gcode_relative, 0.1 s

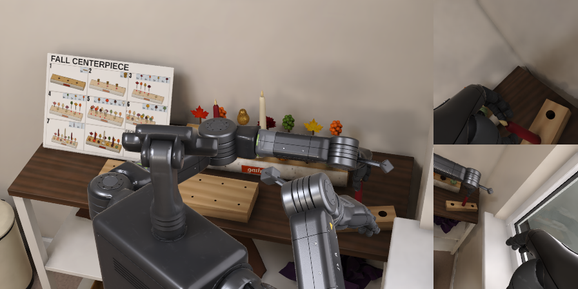R 188 -263 459, 0 0 -100, 100 0 0, 96, tips 15 -12 123, 21 106 124, 4 106 125, -13 107 122, -28 104 102. L 622 -10 160, 8 3 -100, -94 -33 -8, 23, tips 15 -27 124, 24 -65 125, 6 -65 125, -10 -40 66, -21 -39 59. Base. Camera -560 -802 1446, 51 58 -63, 72 -69 -6

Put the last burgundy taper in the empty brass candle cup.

T2 G91 G1 X0.1 Y0.0 Z-3.3 A0.0 B0.0 C0.0 S15.8
T2 M100 (thumb) 0.1 -2.0 0.0
T2 M100 (index) 0.0 1.6 0.0
T2 M100 (middle) 0.0 1.5 0.0
